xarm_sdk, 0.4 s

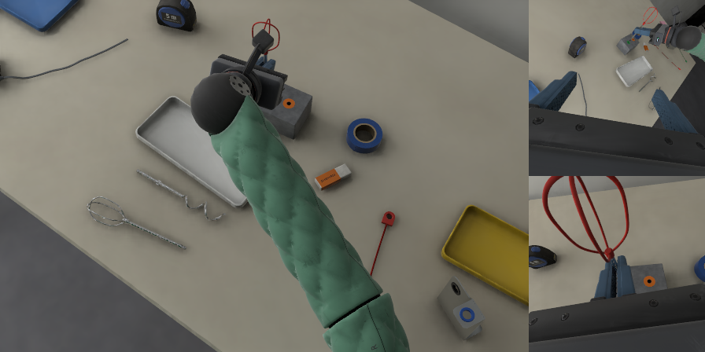R 958 -114 127, 81 11 -57, 14 -99 0, 4. L 835 299 270, 33 -78 -52, -79 -53 30, 110. Camera 332 -459 1070, 41 23 -88, 50 -87 1
right.set_servo_cartesian([958.1, -114.3, 126.8, 179.8, -55.1, 8.2])
right.set_gripper_position(35)
left.set_servo_cartesian([834.8, 299.0, 270.5, 150.2, -52.9, -31.4])
left.set_gripper_position(850)

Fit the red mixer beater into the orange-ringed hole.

right.set_servo_cartesian([959.3, -155.3, 137.9, 179.8, -55.1, 8.3])
right.set_gripper_position(0)
left.set_servo_cartesian([834.2, 298.4, 270.9, 150.3, -53.0, -31.5])
